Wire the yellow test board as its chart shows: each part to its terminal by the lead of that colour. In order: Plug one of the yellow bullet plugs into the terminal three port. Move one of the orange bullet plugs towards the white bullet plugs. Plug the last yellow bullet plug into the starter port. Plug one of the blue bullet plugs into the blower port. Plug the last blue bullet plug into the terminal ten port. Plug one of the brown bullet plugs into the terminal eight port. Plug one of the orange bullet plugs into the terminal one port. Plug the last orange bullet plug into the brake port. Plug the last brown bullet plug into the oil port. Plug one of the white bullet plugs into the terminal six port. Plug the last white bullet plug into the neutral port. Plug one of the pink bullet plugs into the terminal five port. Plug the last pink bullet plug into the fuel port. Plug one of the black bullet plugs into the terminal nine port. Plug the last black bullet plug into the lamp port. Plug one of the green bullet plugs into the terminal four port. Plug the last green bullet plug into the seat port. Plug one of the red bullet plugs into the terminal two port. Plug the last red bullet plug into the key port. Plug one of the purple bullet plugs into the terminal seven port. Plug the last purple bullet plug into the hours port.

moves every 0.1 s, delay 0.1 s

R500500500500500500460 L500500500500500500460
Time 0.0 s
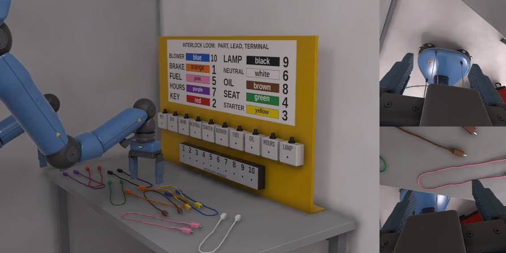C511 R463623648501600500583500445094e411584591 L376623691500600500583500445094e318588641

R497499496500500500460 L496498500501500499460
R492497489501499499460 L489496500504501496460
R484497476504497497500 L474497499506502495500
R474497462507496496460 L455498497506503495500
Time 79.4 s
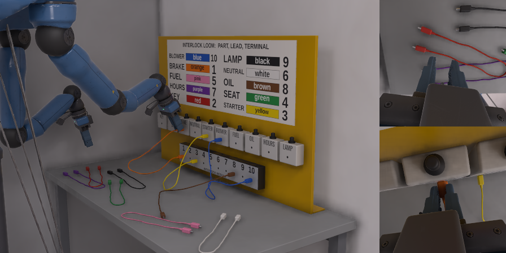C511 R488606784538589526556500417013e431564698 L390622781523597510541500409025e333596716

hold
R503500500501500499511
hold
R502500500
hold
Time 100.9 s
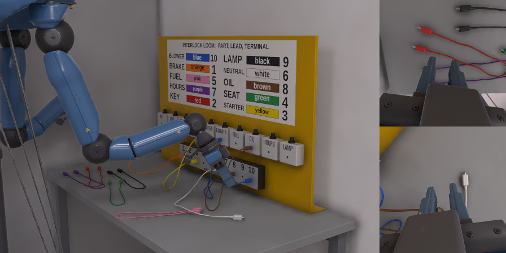C511 R534628647550587498494501400024e426593639 L390622781523597510541500409025e333596716

R510533473499507503500
R504531487500504502500
R501522497
R500511501
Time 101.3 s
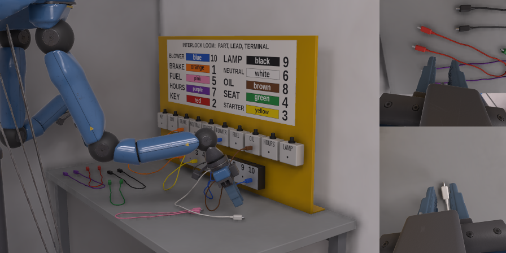C511 R538640637546589494486500401024e432591637 L390622781523597510541500409025e333596716

R499503501
hold
hold
R497503500
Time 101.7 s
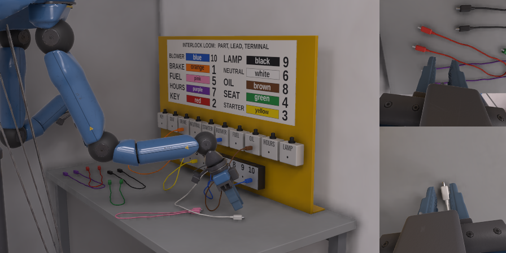C511 R538642637546589493486500401024e431591637 L390622781523597510541500409025e333596716

R494506500500500499500
R494513500
R495518500500500499500
R497516500
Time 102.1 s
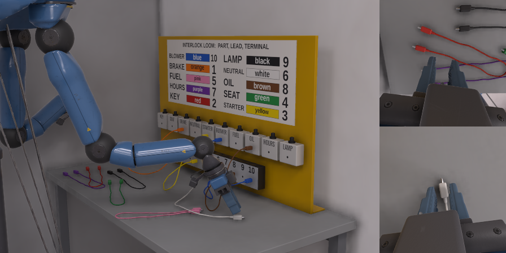C511 R536646637547588493486500401024e429592636 L390622781523597510541500409025e333596716

R499511500
hold
R500501500
hold
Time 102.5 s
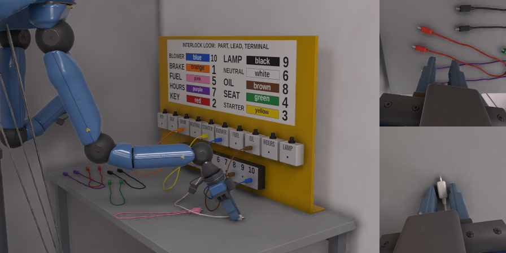C511 R536650637547588493486500401024e428592636 L390622781523597510541500409025e333596716

hold
R500499500500500500476
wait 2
R500500500
hold
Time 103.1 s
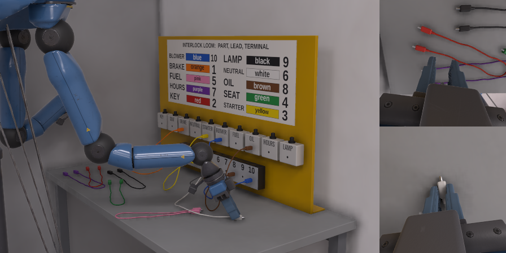C511 R536650637547588493486500401013e429592636 L390622781523597510541500409025e333596716

hold
R499499500
R498491500
R496481499
R492465499
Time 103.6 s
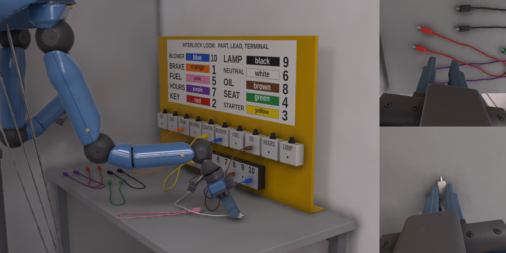C511 R535647637547588493486500401013e428592636 L390622781523597510541500409025e333596716

R488451499
R487442499499498500500
R486440499499497500500
R484442504500496500500
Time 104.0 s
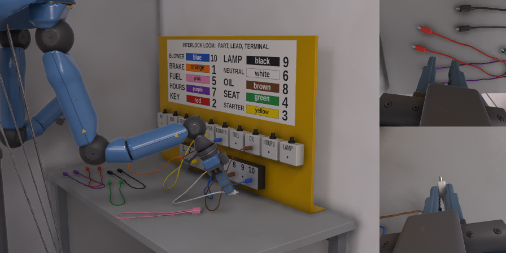C511 R530626636548588494488500401013e425593636 L390622781523597510541500409025e333596716

R482446512500494500500
R478460529500493501500
R474475545500492501500
R472487554500491500500
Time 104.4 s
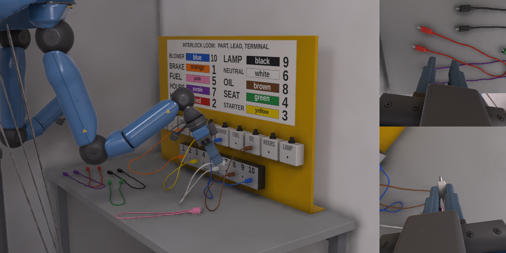C511 R521605645548588498496500400013e424593637 L390622781523597510541500409025e333596716

R472494557500491500500
R472498558500490501500
R473500558500489501500
R474501558501489501500
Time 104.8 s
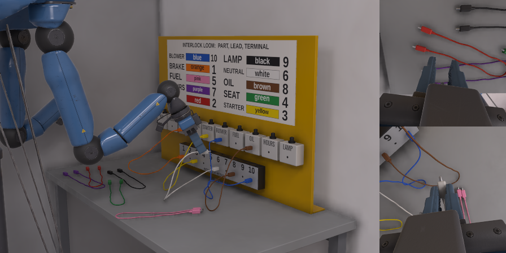C511 R509603670548588504511499401013e419594642 L390622781523597510541500409025e333596716

R473501558501489501500
R473501559500489500500
R473501559500489500500
R473500558501489501500
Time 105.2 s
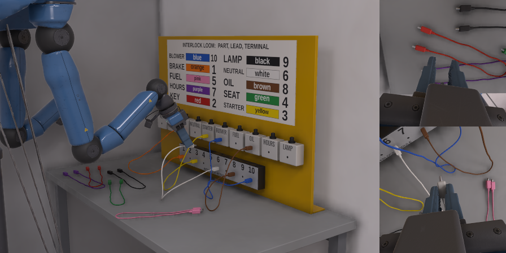C511 R497603696546588512527499404013e416594647 L390622781523597510541500409025e333596716

R473500558501489501500
R473501558500490500500
R474500558500491500500
R476500559501491501500
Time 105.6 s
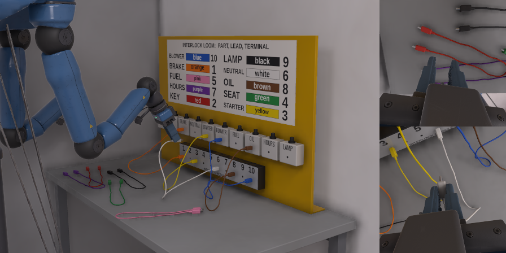C511 R485604721544588519541499409013e416593655 L390622781523597510541500409025e333596716

R481501560501491501500
R496502558500492500500
R511503555500494500500
R529503546501495500500
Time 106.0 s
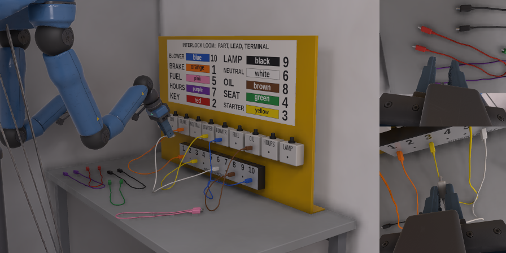C511 R480604747540588523552499415013e419588669 L390622781523597510541500409025e333596716

R541504535501496500500
R536503522
R523501512
R511500505
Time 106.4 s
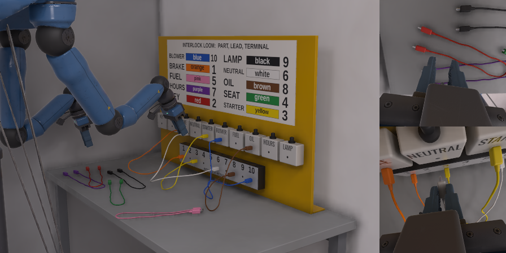C511 R494606761539589525556499417013e429578681 L391622781523597510541500409025e333596716

hold
hold
hold
R501500500
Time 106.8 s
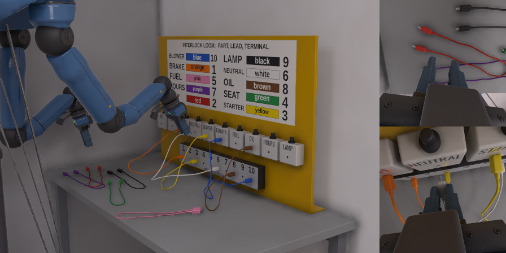C511 R495606762539588526556500417013e430577682 L390622781523597510541500409025e333596716

R502500501
R506499504501500499500
R509498506
R510499506501500499500
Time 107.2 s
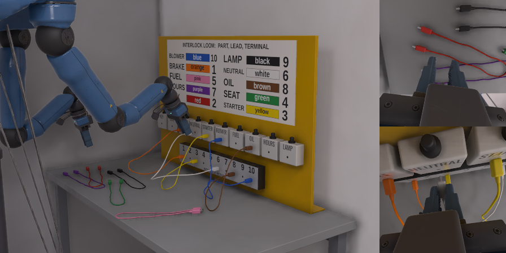C511 R497606763540588527556500417013e431576683 L390622781523597510541500409025e333596716

R509500506
R510500507
R514499508
R514500508
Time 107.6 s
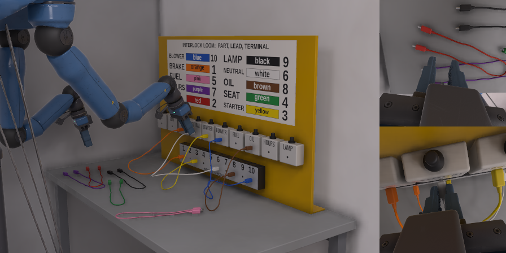C511 R500606765539588526556500417013e434573685 L390621781523597511541500409025e333596716

R514500508
hold
hold
R506500503
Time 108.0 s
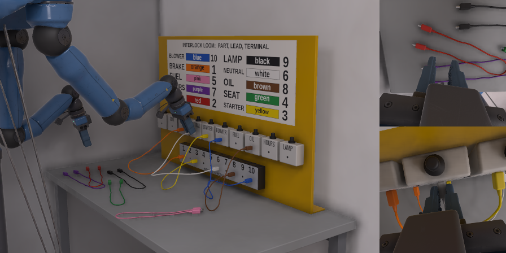C511 R501606765539589526556500417013e435571687 L389621781524597511541500409025e333596716

R502500500
R501500500
hold
hold
